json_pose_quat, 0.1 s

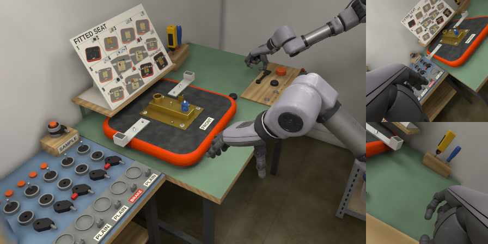R 311 -540 79, 3 -1 -100, 82 -57 3, 14, tips 16 26 108, 23 66 110, 5 44 74, -11 40 66, -27 38 59. L 475 325 325, 6 6 -100, -74 67 0, 96, tips 15 12 123, 26 -105 124, 5 -106 125, -16 -106 122, -40 -102 103. Base. Camera 567 899 893, 5 -78 -62, -100 -5 -3
{"right": {"position": [0.311, -0.540, 0.079], "rotation": [0.010, 0.886, 0.464, 0.010], "gripper": 0.014, "thumb": [0.016, 0.026, 0.108], "index": [0.023, 0.066, 0.110], "middle": [0.005, 0.044, 0.074], "ring": [-0.011, 0.040, 0.066], "little": [-0.027, 0.038, 0.059]}, "left": {"position": [0.475, 0.325, 0.325], "rotation": [0.039, -0.407, 0.913, 0.017], "gripper": 0.096, "thumb": [0.015, 0.012, 0.123], "index": [0.026, -0.105, 0.124], "middle": [0.005, -0.106, 0.125], "ring": [-0.016, -0.106, 0.122], "little": [-0.040, -0.102, 0.103]}, "base": [0.000, 0.000, 0.000]}

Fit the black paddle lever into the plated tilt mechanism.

{"right": {"position": [0.280, -0.573, 0.065], "rotation": [0.012, 0.915, 0.402, 0.011], "gripper": 0.016, "thumb": [0.016, 0.025, 0.108], "index": [0.023, 0.065, 0.109], "middle": [0.005, 0.043, 0.075], "ring": [-0.012, 0.040, 0.065]}, "left": {"rotation": [0.040, -0.407, 0.913, 0.018]}}
